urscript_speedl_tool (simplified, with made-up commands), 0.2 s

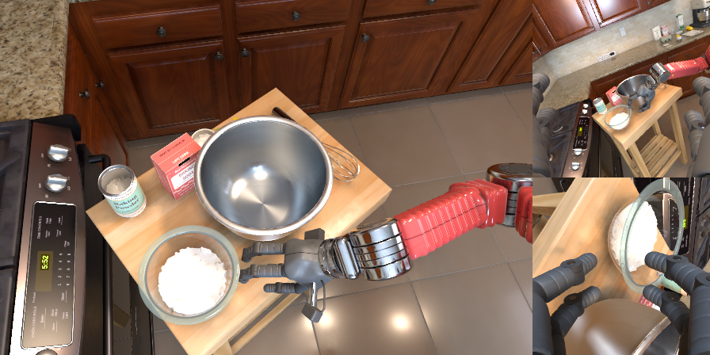R 3 708 217, -70 71 7, -70 -71 7, 43, tips 18 -29 147, 18 30 147, -18 30 147, -18 -29 147. L 90 313 -285, -8 7 99, 93 37 5, 126, tips 18 74 147, 18 -74 147, -18 -74 147, -18 74 147. Camera 1738, 2 87 50, 100 -2 0

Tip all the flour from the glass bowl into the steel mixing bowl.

right: speedl(in_tool([0.001, 0.007, 0.076, -0.01, 0.03, 0.00]), a=5)
right: rq_move(184)
right: set_thumb([0.000, 0.025, -0.001])
right: set_index([0.000, -0.024, 0.004])
right: set_middle([0.000, -0.024, 0.004])
right: set_ring([0.000, 0.021, -0.002])
left: speedl(in_tool([0.000, 0.000, 0.000, 0.00, 0.00, 0.00]), a=5)
left: rq_move(0)
left: set_thumb([0.000, 0.000, 0.000])
left: set_index([0.000, 0.000, 0.000])
left: set_middle([0.000, 0.000, 0.000])
left: set_ring([0.000, 0.000, 0.000])
